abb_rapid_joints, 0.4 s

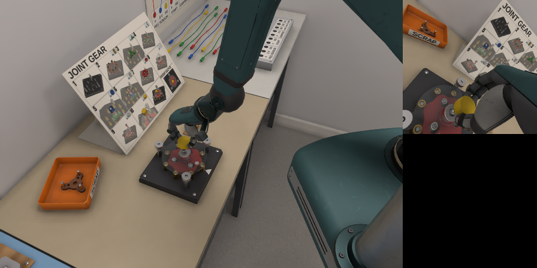R joints -45 48 122 -27 -1, 396 357 119, 1 -1 -100, 70 72 0, 27, tips 15 27 124, 24 69 125, 7 69 125. Torso joints 836. Base. Camera -173 402 733, 69 -11 -72, -15 -99 1
MoveAbsJ [-45.1,47.8,122.0,-26.8,-0.8], vmax, fine, tool0;
g_MoveTo 26.7;
Set_thumb [15.2,27.2,123.8];
Set_index [23.7,68.8,125.0];
Set_middle [6.5,69.1,124.8];
Set_torso [835.8];
Set_base [0.0,0.0,0.0];

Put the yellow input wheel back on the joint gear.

MoveAbsJ [-45.5,49.8,121.2,-28.1,-0.3], vmax, fine, tool0;
g_MoveTo 11.6;
Set_thumb [18.9,60.7,109.7];
Set_index [20.9,48.5,118.2];
Set_middle [5.8,50.7,116.8];
Set_base [-0.1,0.0,0.0];
